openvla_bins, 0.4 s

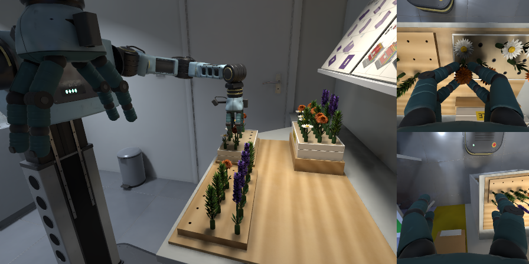R -149 -10 269, 6 95 32, 42 -31 85, 112, tips 19 -66 131, 19 66 131, -19 66 131, -19 -66 131. L 149 -9 829, 7 95 31, 33 -32 89, 12, tips 19 15 130, 19 -13 131, -19 -14 130, -19 16 131. Base. Camera 413, -6 -95 -32

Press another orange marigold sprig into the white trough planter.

129 128 128 128 128 128 255 128 128 128 128 128 128 128 128 128 128 128 128 128 121 127 128 128 128 0 128 128 128 128 128 128 128 128 128 128 128 128 128 128 128
